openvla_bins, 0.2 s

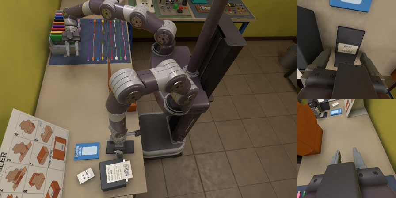R -445 -266 1051, 5 99 9, -99 6 -16, 40. L -147 247 936, -9 55 83, -6 -84 54, 94. Base. Camera 1709, 10 -55 -83

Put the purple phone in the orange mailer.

128 128 128 128 128 128 108 128 130 130 128 128 128 255 128 128 128
